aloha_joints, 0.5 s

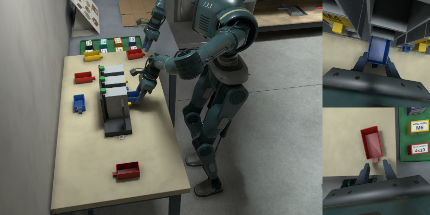R joints 92 72 -126 136 -138 57 71, 353 -259 927, 37 6 -93, 15 -99 0, 38. L joints 94 42 -123 119 46 -61 -86, 450 166 929, 45 0 -89, -2 -100 -1, 48. Torso joints 479. Base. Camera 545 1293 1875, -13 -73 -67, -98 18 0
[1.642, 0.726, -2.154, 2.083, 0.802, -1.058, -1.499, 0.43, 1.606, 1.256, -2.191, 2.371, -2.401, 1.003, 1.239, 0.35, 0.479, 0.000, 0.000, 0.000]

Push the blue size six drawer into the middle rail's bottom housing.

[1.657, 0.696, -2.140, 1.973, 0.905, -1.004, -1.598, 0.34, 1.462, 1.204, -2.128, 2.293, -2.479, 0.971, 1.281, 0.35, 0.477, 0.000, 0.000, 0.000]
